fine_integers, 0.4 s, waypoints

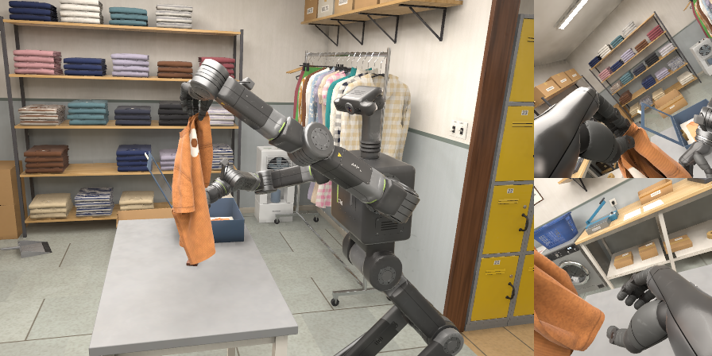R 583 -48 221, 22 84 -49, 97 -25 0, 39, tips 15 20 124, 21 74 125, 4 74 125, -12 75 122, -28 76 109. L 569 60 562, 5 -56 -83, -8 82 -56, 0, tips 15 -37 124, 22 -51 126, 4 -51 127, -12 -47 122, -27 -49 110. Base. Camera 683 1308 713, -23 -94 -26, -97 23 4
58343,-4817,22058,-18032,-13958,-10631,3902,1518,1993,12446,2099,7392,12533,383,7397,12510,-1241,7481,12180,-2768,7634,10893,56914,6038,56229,-1444,29725,-9201,0,1533,-3676,12436,2188,-5134,12600,445,-5130,12697,-1239,-4702,12200,-2708,-4865,10967,0,0,0

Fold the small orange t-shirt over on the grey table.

60112,-3715,21996,-16381,-15500,-9478,3899,1531,1969,12448,2096,7398,12530,386,7403,12507,-1238,7488,12178,-2762,7652,10892,56878,6022,56234,-1419,29725,-9192,0,2148,-8115,9785,1796,-2482,11223,551,-3601,11844,-1234,-4764,12190,-2702,-4862,10967,0,-7,2
